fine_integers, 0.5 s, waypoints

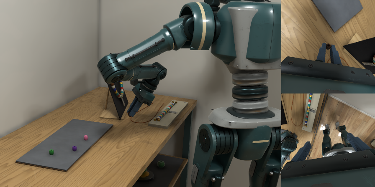R 284 49 361, 0 0 -100, 0 -100 0, 110. L 266 383 68, 11 48 -87, 97 13 20, 15. Base. Camera -1216 732 601, 93 -24 -28, -24 -97 4
28412,4904,36104,31412,-18,4,11000,26596,38265,6843,-18091,-21813,-6710,1456,0,0,0

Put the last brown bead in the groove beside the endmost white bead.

28422,4894,36093,31417,-17,1,11000,34108,24542,6962,-16061,-27914,-3167,1252,-5,-3,-1
